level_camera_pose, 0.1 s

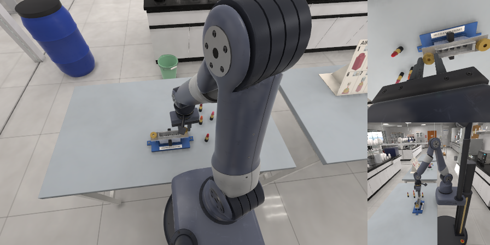R 4 623 349, 0 100 0, -98 0 -19, 29. Base. Head -7 58. Camera 735, 0 85 52, 100 0 0
R501656337500600500402500481029 B500500500 E500500

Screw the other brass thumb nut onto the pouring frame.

R501657337500600500402500481000
